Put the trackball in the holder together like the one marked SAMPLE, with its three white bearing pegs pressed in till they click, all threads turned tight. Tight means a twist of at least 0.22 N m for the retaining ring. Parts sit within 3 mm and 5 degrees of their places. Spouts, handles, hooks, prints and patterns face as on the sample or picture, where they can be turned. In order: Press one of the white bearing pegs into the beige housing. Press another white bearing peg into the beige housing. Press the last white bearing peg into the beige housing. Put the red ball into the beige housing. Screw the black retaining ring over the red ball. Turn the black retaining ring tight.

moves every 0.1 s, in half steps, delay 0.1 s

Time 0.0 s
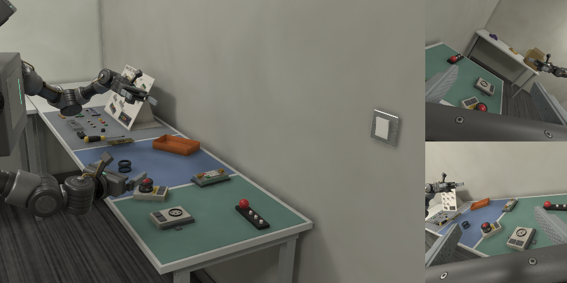C520 R444631558537507593591515462110e357596482 L437623708555507417423465446110e343647774

hold
B499500503
B498500512
B497500525
R500498503 L497500503 B495500538
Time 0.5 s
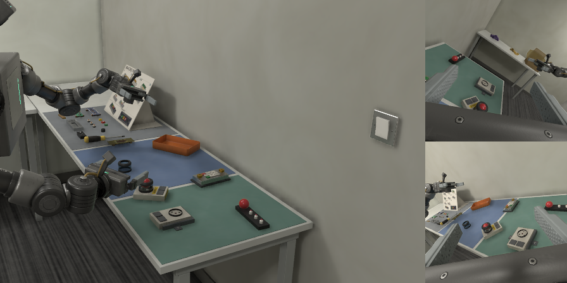C520 R445631560535507593592516464110e359596483 L435623711557507418425465444110e341647775

R500498506 B493500548
L496500504 B491500556
B490499564
R499500501 B490499570
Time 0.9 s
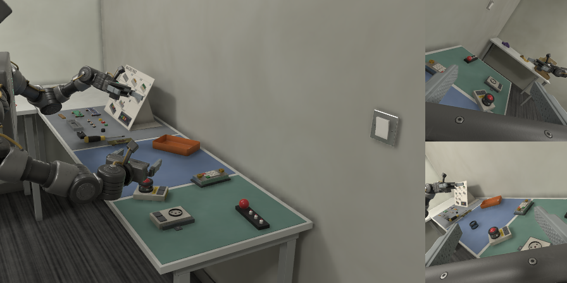C520 R452631583520507598596516479110e377596491 L418624729569507428434465433110e318647778

B489499574
L500500503 B489499575
B489499575
B489499573
